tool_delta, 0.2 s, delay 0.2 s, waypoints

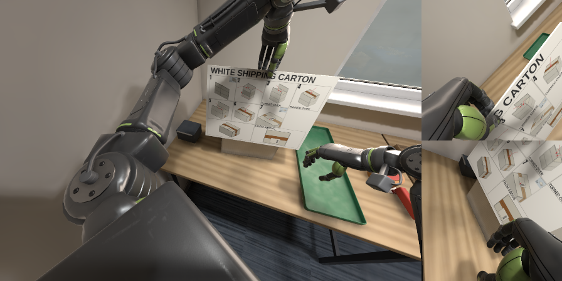R 342 407 238, -2 100 4, -46 -4 89, 40, tips 15 20 125, 21 74 126, 4 74 126, -13 75 122, -28 77 109. L 197 194 475, -5 100 -8, -52 -10 -85, 0, tips 16 -45 123, 19 -58 124, 5 -54 124, -12 -50 120, -27 -54 109. Base. Head 45 47. Camera 650, 0 74 68, 100 0 0

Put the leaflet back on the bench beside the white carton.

R502499499500500501501t499500499i500499500m500500500r500500500 L500502499500500500500t495474485i501518492m500511494r500501499l499500500 B400454544 E498500
